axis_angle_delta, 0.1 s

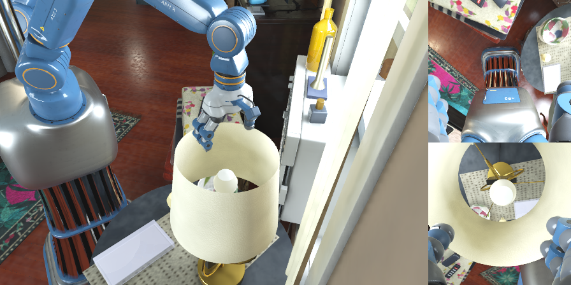R 327 -590 577, 0 1 -100, -100 0 0, 94, tips 0 -59 116, 15 58 118, -15 58 118. L 448 -6 667, 0 0 -100, 0 -100 0, 115, tips 0 72 116, 15 -71 117, -15 -71 117. Camera 20 -1048 1001, 39 66 -64, 86 -51 1

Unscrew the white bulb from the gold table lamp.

right position: -0.3 -0.9 -1.3; rotation: -0.02 0.02 -1.00 20.5; thumb: 0.0 0.0 0.0; index: 0.0 0.0 -0.1; middle: 0.0 0.0 -0.1
left position: 0.0 0.0 0.0
